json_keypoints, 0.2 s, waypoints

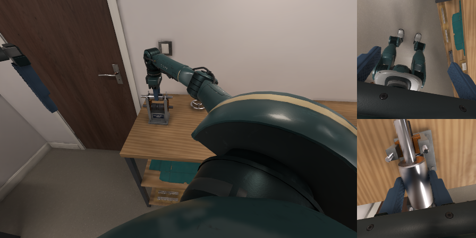R 549 -524 170, 0 -1 -100, -51 86 0, 39. L 352 -32 444, 0 0 -100, 0 -100 0, 110. Base. Head -54 41. Camera 79 -69 570, 44 -61 -66, -81 -58 0
{"right": {"points": [549.5, -523.1, 289.8, 564.4, -549.2, 169.9, 533.9, -498.3, 169.7]}, "left": {"points": [351.8, -32.4, 564.4, 351.8, -97.4, 444.4, 351.7, 32.6, 444.4]}, "base": [0.0, 0.0, 0.000], "head": [-0.947, 0.722]}

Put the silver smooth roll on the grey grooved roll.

{"right": {"points": [547.6, -524.0, 283.2, 559.9, -542.8, 163.3, 537.3, -505.2, 163.1]}, "left": {"points": [350.8, -31.8, 564.4, 350.9, -96.9, 444.5, 350.8, 33.1, 444.4]}}
